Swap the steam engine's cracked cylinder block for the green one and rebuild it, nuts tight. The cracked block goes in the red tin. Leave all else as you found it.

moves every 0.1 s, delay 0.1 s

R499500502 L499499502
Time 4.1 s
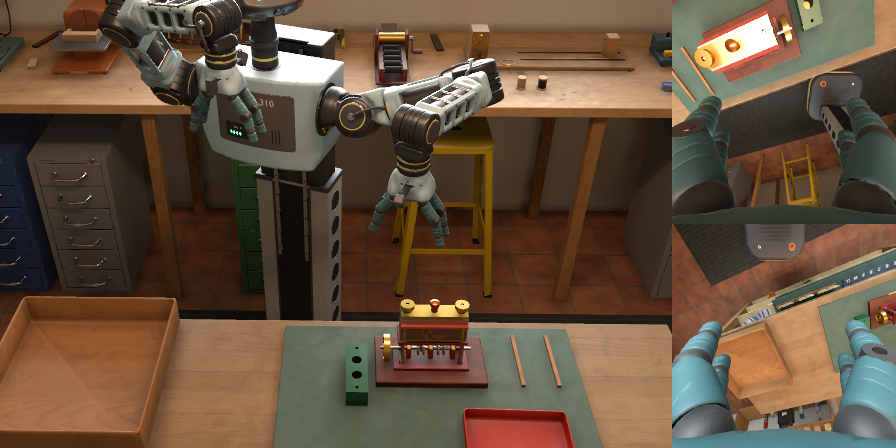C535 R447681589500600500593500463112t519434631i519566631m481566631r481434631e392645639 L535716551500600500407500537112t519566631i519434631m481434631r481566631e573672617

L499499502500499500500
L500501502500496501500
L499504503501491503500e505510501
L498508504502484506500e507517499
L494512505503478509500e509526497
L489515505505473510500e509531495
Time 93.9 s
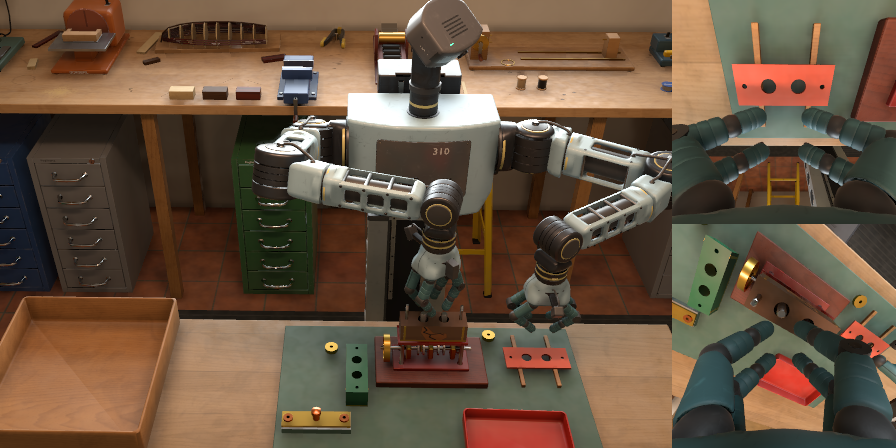C535 R546739525500600500585500553018t519483631i519517631m481516631r481484631e474684552 L602766535500600499400500502027t519521609i519479609m481479609r481521609e665706579

R497500501 L497500500
hold
hold
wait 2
Lt500504505i500496505m500496505r500504505
Lt500515516i500484516m500484516r500516516
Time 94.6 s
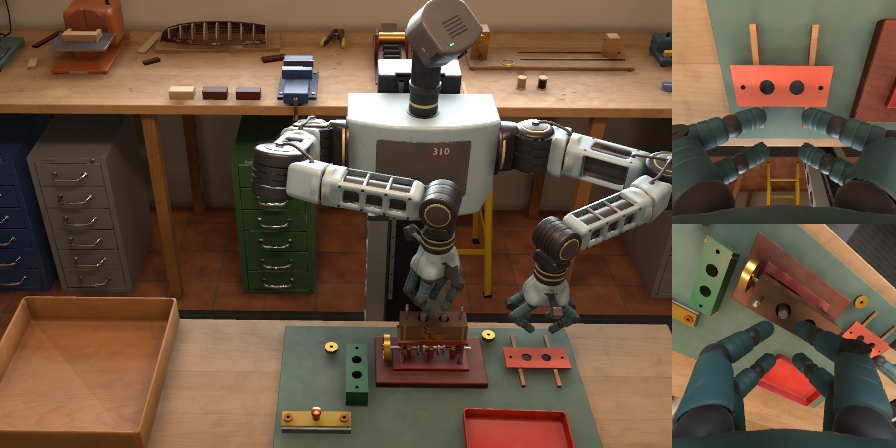C535 R545739525500600500585500553018t519483631i519517631m481516631r481484631e473684552 L601766535500600499400500502028t519522610i519478610m481478610r481522610e664706579

Lt500530521i500468522m500468522r500532522
Lt500537516i500463517m500463517r500537517
Li500469508m500469508r500531508
Lt500516501m500482501
hold
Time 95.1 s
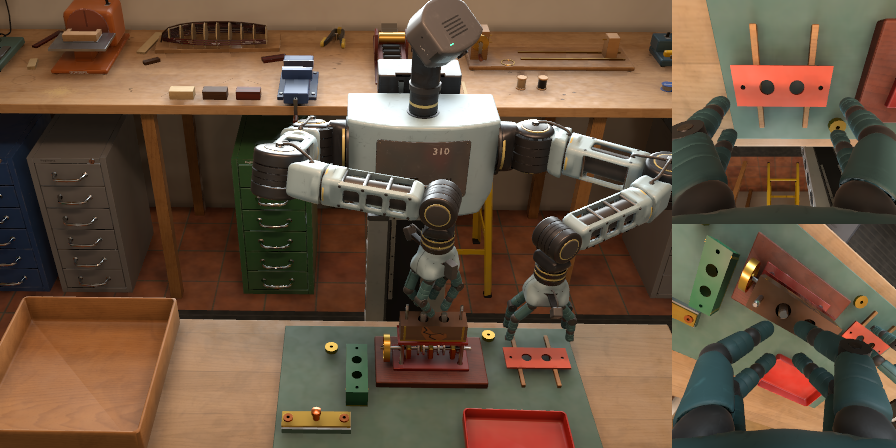C535 R545739525500600500585500553018t519483631i519517631m481516631r481484631e473684552 L601766535500600499400500502111t519563632i519436632m481437632r481563631e664706579

hold
L498496501501496502500t500497500i500503500m500503500r500496500
L497494500503491503500t500488500i500512500m500512500r500488500
L495489498506484506500
L494486496509479508500t500490499i500510499m500511499r500489499
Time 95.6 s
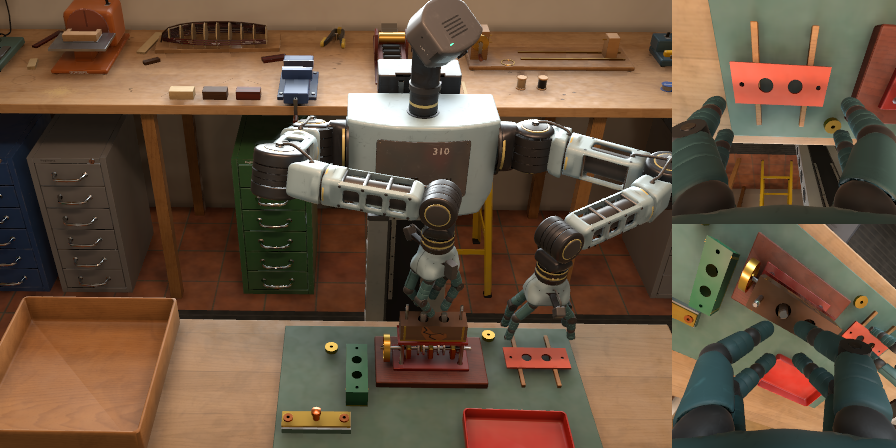C535 R545739525500600500585500553018t519483631i519517631m481516631r481484631e473684552 L601764535496600503400496492098t519556632i519443632m481443632r481557632e664706579

L493484495510475510500t500490499i500509499m500510499r500489499e499496499
L492484495511473510500t500489500i500510500m500511500r500489500e499494499
L492484496511472511500t500488500i500511500m500512500r500488500e500495501
L492484496511472511500t500488500i500511500m500512500r500487500e501499502
L491484496511473510500t500495500i500511500m500510500r500495500
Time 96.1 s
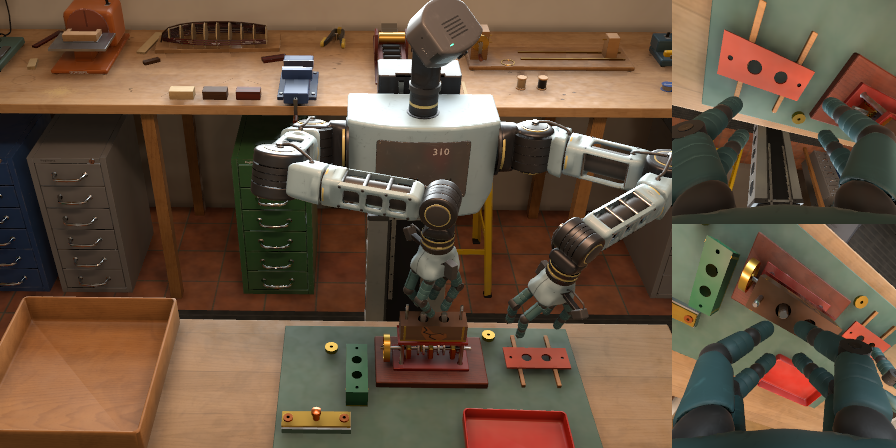C535 R545739525500600500585500553018t519483631i519517631m481516631r481484631e473684553 L597757533477596513414486451067t519540631i519457631m481459631r481541631e664704579

L491485496511473510500t500495500i500504500m500505500r500495500
L489487497511473510500i500504500m500504500r500496500
L487487497510473511500t500495499i500506499m500506499r500493499
L483488497510473511500t500484497i500525495m500524495r500476495
L480488497511473511500t500496499i500506499m500507499r500494499
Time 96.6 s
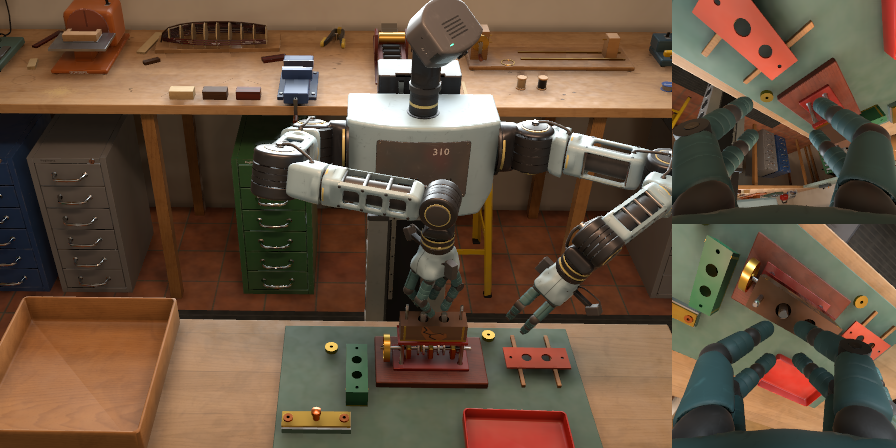C535 R545739525500600500585500553018t519483631i519517631m481516631r481484631e473684553 L592751531455588514444485418046t519531630i519469631m481471630r481530630e666705581

L476489498511473510500t500504501i500496501m500495501r500505501
L474491498511473510500i500489502
L472492498510473510500i500493501
L474493498510474510500
L479494499508479508500
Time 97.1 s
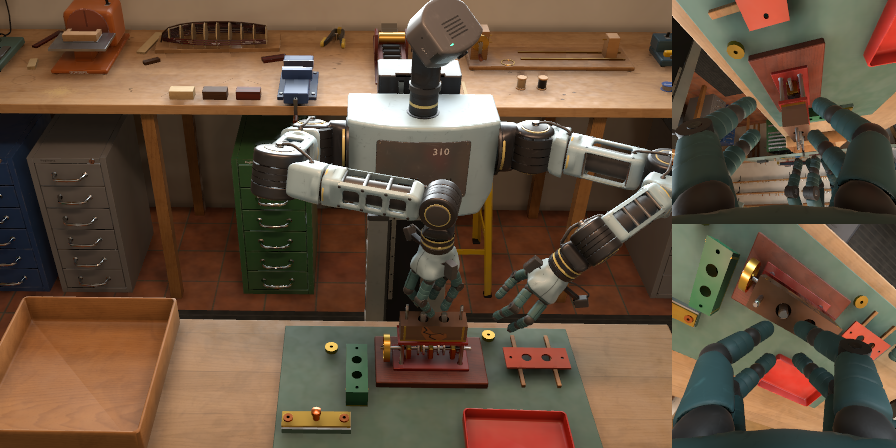C535 R545739525500600500585500553018t519483631i519517631m481516631r481484631e473684553 L580747529438578506485495401052t519534631i519466631m481466631r481534631e666706582

L485496500506485506500
L491498501
L495499501501497502500
hold
L499499501
